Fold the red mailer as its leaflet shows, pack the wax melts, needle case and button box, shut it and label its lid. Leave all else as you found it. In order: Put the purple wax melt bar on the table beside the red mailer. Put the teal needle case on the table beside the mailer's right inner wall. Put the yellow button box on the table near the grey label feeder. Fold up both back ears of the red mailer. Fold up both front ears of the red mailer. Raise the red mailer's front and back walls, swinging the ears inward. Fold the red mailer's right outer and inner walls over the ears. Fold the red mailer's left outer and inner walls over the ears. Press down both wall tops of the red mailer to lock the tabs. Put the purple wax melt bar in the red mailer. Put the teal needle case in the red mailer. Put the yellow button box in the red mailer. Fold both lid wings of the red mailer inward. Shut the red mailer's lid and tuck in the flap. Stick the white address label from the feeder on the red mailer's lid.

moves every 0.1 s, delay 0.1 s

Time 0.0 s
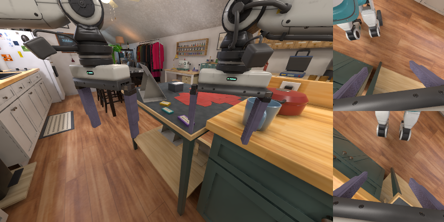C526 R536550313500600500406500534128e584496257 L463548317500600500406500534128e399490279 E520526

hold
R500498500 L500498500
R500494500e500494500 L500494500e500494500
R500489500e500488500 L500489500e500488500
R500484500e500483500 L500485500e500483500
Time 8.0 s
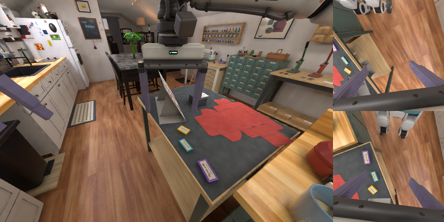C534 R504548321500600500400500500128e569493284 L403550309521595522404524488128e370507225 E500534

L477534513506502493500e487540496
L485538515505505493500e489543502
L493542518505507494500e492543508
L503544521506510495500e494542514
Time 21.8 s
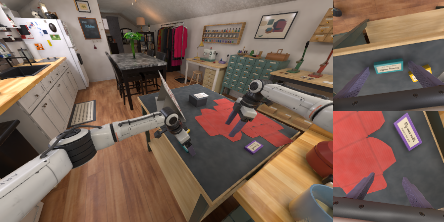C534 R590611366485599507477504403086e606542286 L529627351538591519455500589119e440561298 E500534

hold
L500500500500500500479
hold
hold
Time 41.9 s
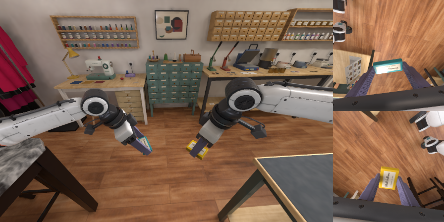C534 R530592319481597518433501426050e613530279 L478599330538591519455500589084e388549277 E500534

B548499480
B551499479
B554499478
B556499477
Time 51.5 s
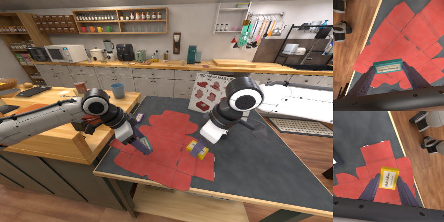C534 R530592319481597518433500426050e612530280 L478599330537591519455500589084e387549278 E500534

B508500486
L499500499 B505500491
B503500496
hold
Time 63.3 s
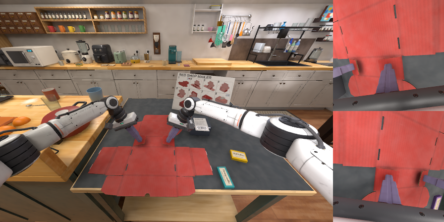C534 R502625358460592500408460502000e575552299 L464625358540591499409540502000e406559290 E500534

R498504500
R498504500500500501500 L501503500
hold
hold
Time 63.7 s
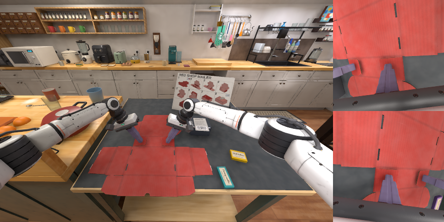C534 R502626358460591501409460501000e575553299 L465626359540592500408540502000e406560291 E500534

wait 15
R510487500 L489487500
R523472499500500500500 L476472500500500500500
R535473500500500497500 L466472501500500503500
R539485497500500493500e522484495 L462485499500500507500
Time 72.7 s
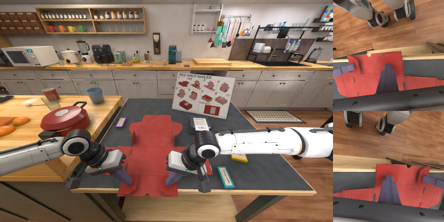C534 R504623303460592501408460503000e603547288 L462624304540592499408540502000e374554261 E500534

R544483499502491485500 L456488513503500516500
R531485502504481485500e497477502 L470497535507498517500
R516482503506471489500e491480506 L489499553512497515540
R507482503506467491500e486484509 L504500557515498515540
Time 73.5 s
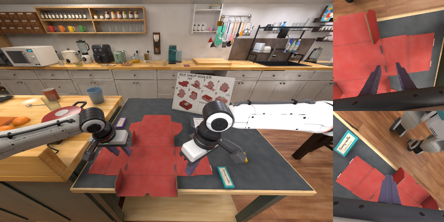C534 R521607305487599499422489439000e603532288 L452618333504596527400504503053e385552276 E500534

R486501502502466494540 L524513504504500501540
R484503502502466495540 L514514501501500500535
R486506502503468495540 L507516500
R491513501503474496540 L503516500
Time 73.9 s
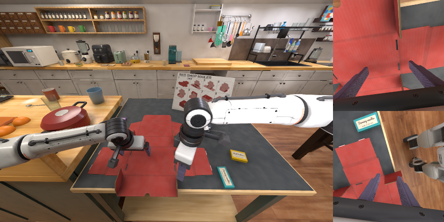C534 R515607305496600498462497407061e592531294 L463624336500594534400499502128e394556284 E500534

R495520501503482498540 L501514500e501503500
R498524501502487500528e497509502 L499512499
R499524502502491500500e499507501
R500515502501495500500
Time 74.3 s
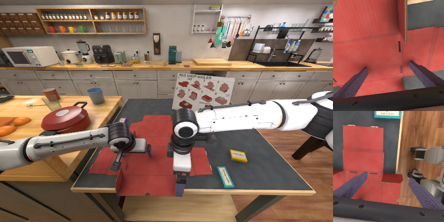C534 R513615306500600502493502400128e586534297 L464627337501593536400500503127e394557284 E500534

hold
hold
hold
hold
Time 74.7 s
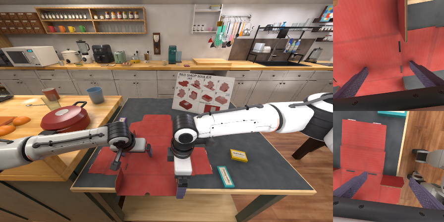C534 R513617306500600503498503400128e586535297 L464626337501594535400500503127e394557284 E500534

hold
R499501502
R499501503
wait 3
R500501507
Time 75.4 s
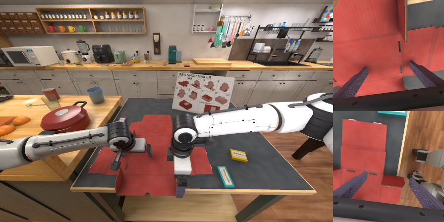C534 R512618307500600503498503400128e585535297 L464626337501594535400500503127e394557284 E500534

R499499514
R499490519
R500481521
R500479527501500500500
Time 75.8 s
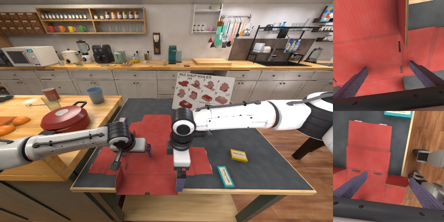C534 R512614312500600502498502400128e585534297 L464626337501593536400500502127e394557284 E500534

R500483531502500500500 L499513499
R500487535503500500500
R501493537504500500500
R501500539506501500500e493497502
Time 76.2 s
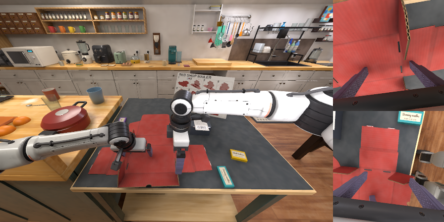C534 R512607324500600502499502400128e583532298 L464626338501593536400500501127e394557285 E500534

R501507538507501500500
R502512532507500499500
R503515523506500499500
R503514513
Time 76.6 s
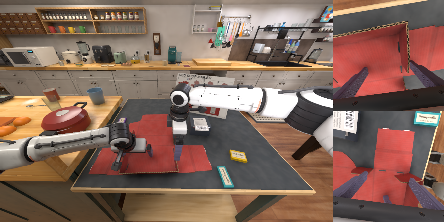C534 R512606337499600507498507400128e580532299 L464627338501593536400500501127e395557285 E500534

hold
R502512502504500498500
R502512502
hold
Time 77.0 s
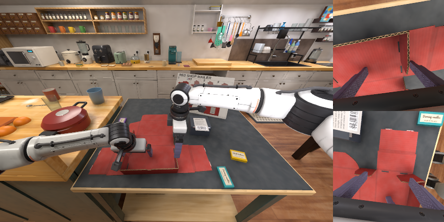C534 R512607339499600508498508400127e579533299 L464627338501593536400500501127e395557285 E500534

hold
hold
R502498503502500499500
R502486508500500499500
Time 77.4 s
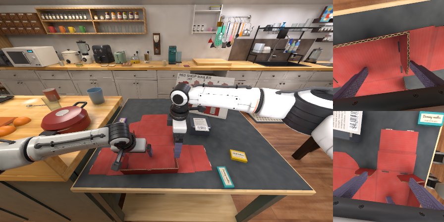C534 R512606339499600508498508400128e579532299 L464627338501593536400500501127e395557285 E500534

R501487525499500499500
R500498535496500499500
R499510534495500500500
R500517527496500500500
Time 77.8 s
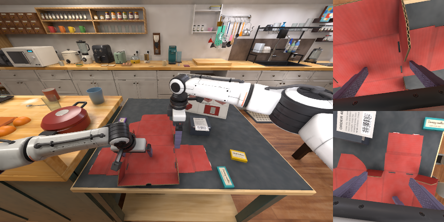C534 R513603349500600502497502400128e573532300 L464627337501593536400500501127e394557284 E500534

R500523515e486509501
R500527505
R499529502
R499527502
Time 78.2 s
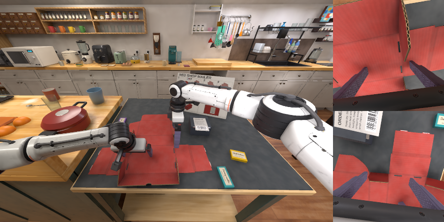C534 R513613354500600500498500400128e565538301 L464627337501593536400500501127e394557284 E500534

R500516501
R501509498
hold
hold
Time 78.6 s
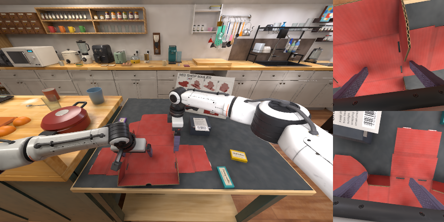C534 R513618355500600501497501400128e565541301 L464627337501593536400500502127e394557284 E500534

R499502493
R499500487498499500500
R499490480495499500500
R499480477492500500500
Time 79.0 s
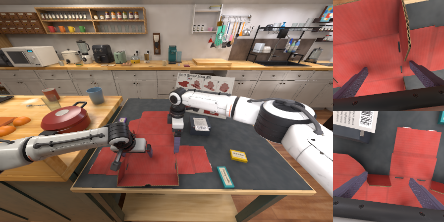C534 R513617352500600502498502400128e567541301 L464627337501593536400500503127e394557284 E500534

R499478472489500500500
R499480469488500500500
R499486465489499500500e507492499
R499492463491499500500e511492498
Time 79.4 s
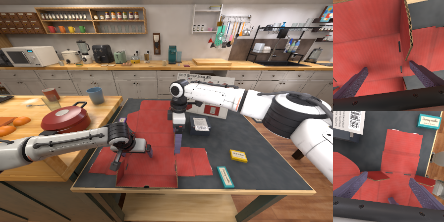C534 R513607342499600491497491400128e571537301 L464627337502594535400500504127e394557284 E500534

R499499462492499500500
R499504463492500500500
R500507470493500499500
R500507478494500499500
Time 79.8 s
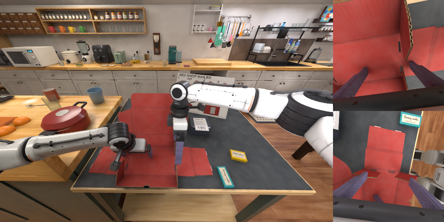C534 R512605327499599484498484401128e577534300 L464627337502593535400500504127e394557284 E500534

R500505487495500500500
hold
hold
hold
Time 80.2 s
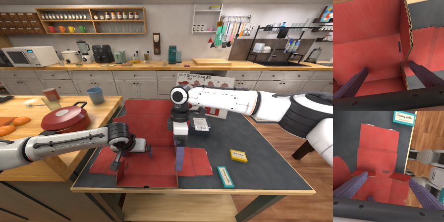C534 R512606322499598481498481402128e578535299 L464627337502594535400500504127e394557284 E500534

R500506498504500499500
R500510497509501499500
R501509498506501500500
R501506500501500500500
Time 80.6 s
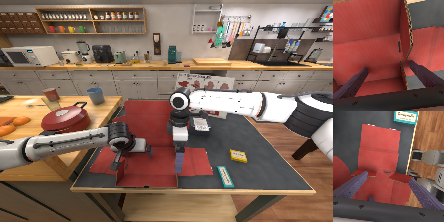C534 R512608322500600490497490401128e581535299 L464627337502593535400500504127e394557284 E500534

R501502508501500500500
R501499517504500499500
R501500523506500499500
R501502523506500500460
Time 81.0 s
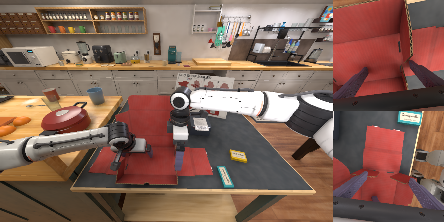C534 R512607326500600495497495400128e581534299 L464627337502593536400500504127e394557284 E500534

R501506515504500500460e499497500
R500509507502500499460e499499500
R499511503
R499512502501500499460
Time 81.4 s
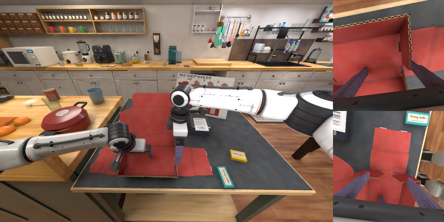C534 R512607331500600499497499400105e580533299 L464627337502593536400500504127e394557285 E500534

R500513502502500500460
R500512501502501500469
R501511501
R500511501
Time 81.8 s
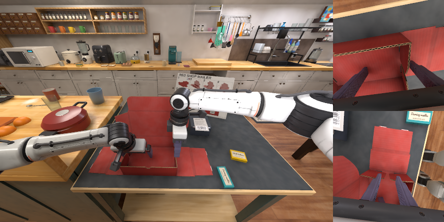C534 R512610331499600500496500400044e580534299 L464627337502593536400500504127e394557284 E500534

hold
R500511500
hold
R501511500
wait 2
R501512500499499499486
hold
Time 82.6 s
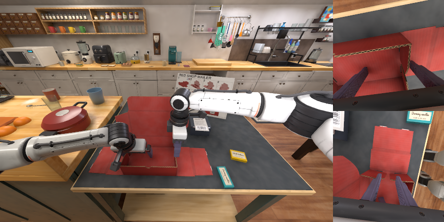C534 R512610331499600501496501400044e580535299 L464627337502593536400500504127e394557285 E500534

R501513500
R501510501
R501510501
hold
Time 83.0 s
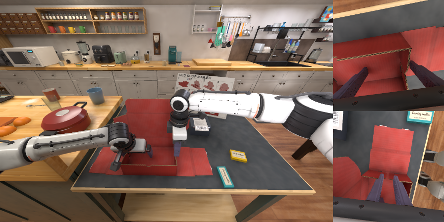C534 R512611331499600500497500400030e580535299 L464627337502593536400500504127e394557285 E500534

hold
L498508500
L498503500
L498499500
L496495499498499500460
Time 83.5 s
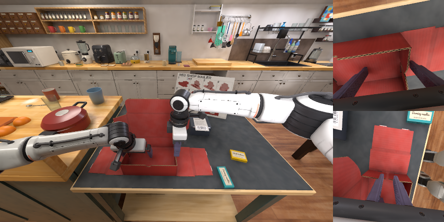C534 R512611330499600500497500400030e580535299 L464627337501594535400500503128e394557284 E500534

L488495497495500500460
L479500493490500501460
L477502492488500500460
L481503494490500500460
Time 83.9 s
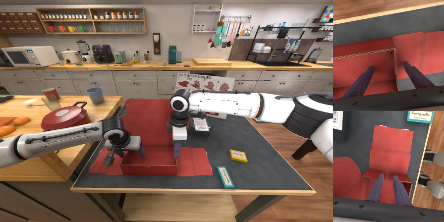C534 R512611330499600500497500400030e580535299 L458626334500597525400500503088e392555283 E500534

L490503497494500500462
hold
hold
L500501501500500501460
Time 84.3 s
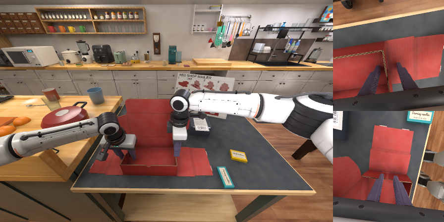C534 R512611330499600500497500400030e580535299 L454626333501598518400500503050e390555281 E500534

L500501501500500500460
L500501501500500500472
hold
hold
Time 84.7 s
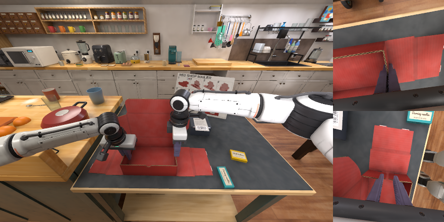C534 R512611330499600500497500400030e580535299 L454626333501598518400500503002e390555281 E500534

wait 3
L499503502
hold
hold
R501499499
R503490497500502499470
R511485494500511500500
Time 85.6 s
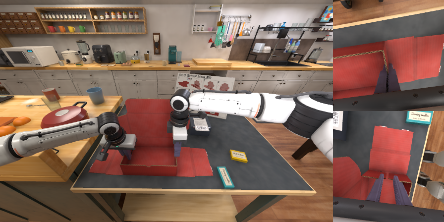C534 R513610329500600500497500400030e580535298 L454626333501598518400500504002e390554281 E500534

R523485491501521500500
R532490490500528500500e530488488
R535495490499532500500
R535500492499533499500
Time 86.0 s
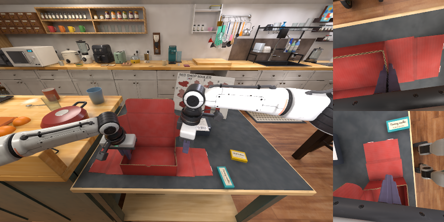C534 R524604325499600501463500407000e590530295 L453626333501598518400500503002e390554281 E500534

R535505495499533499500
R534511499499533500500
R533517503499533500500
R531522506500533500500
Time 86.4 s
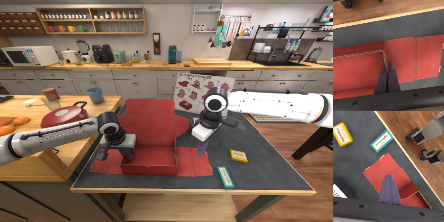C534 R539607324500600500422500438000e603531288 L453626333501598518400500503002e390554281 E500534

R530525508500533500500e516508489
R530527509499533499500e511508492
R528526510500531499500e509510493
R521524507500523500500e508510494 Le501499501
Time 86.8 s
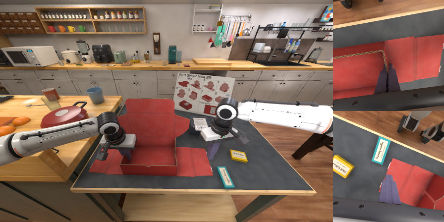C534 R552618327500600500401500484000e610535283 L454626333501598518400500503002e390554281 E500534

R513521504500514500500
R506519502501507500500
R501517501
R500509500
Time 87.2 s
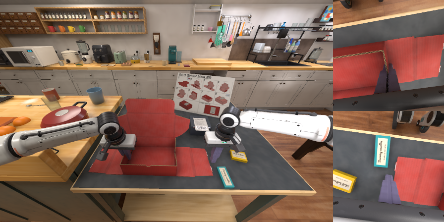C534 R558628329500600500400500504000e612540281 L453626333501598518400500503002e390554281 E500534

hold
hold
R498502500
R495501500500501500500
R494501500
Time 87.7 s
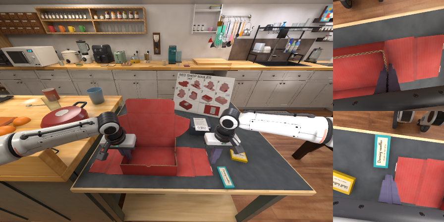C534 R557629329500600500400500504000e612540282 L453626333501598518400500503002e390554281 E500534

R494501500
R495501500
R495500500
R496493500
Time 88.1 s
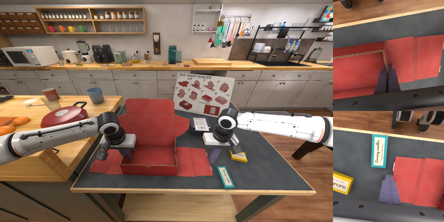C534 R556629329500600500400500504000e611541282 L453626333501598518400500503002e390554281 E500534

R497484500
R495476501
R492472501
R488469501
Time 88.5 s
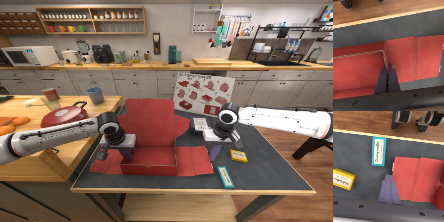C534 R554621329500600500400500505000e611538282 L453626333501598518400500503002e389554281 E500534

R485469501e491484506
R481471501
R483476501
R502495502
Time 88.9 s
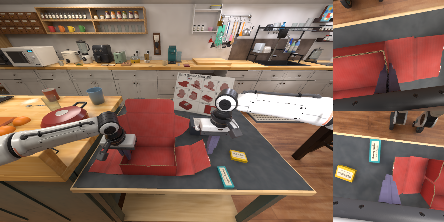C534 R548608329500600500400500505000e609532284 L453626333501598518400500503002e390554281 E500534

R521515505
R527526513
R521529520
R512529521
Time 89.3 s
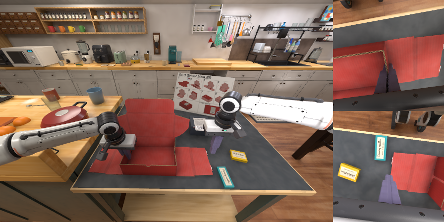C534 R556615333500600500400500504000e611535283 L453626333501598518400500503002e389554281 E500534

R507527518e491510508
R503524516
R500522514
R500514508
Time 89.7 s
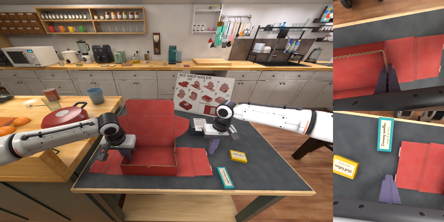C534 R559628341500600500400500504000e607541286 L453627333501598518400500503002e390554281 E500534

hold
hold
hold
R496500501
R492497501500500500500
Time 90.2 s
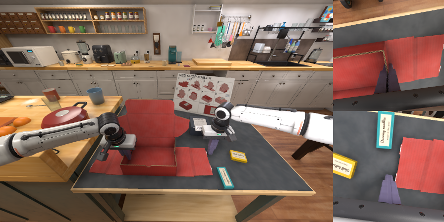C534 R559629342500600500400500504000e606543287 L453627333501598518400500503002e390554281 E500534

R491490501500500502500
R493482501501500505500
R491476501503500509500
R487473501506501512500
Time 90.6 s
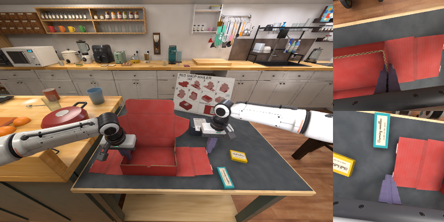C534 R556625342497600501400497504000e606541286 L453627333501598518400500503002e390554281 E500534

R482472502509501514500e521494482
R478473502510501515500e521496481
R476475502511503515500e519498481
R476478502511504515500
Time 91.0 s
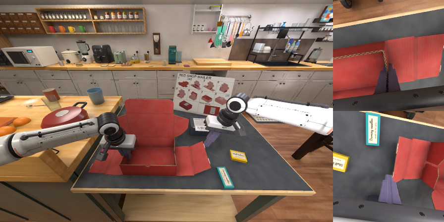C534 R550613343478597513403477504000e615539279 L453627333501598518400500503002e389554281 E500534

R474480503511504514500
R471481503512504513500
R468482502512505511500
R469482502511505508540
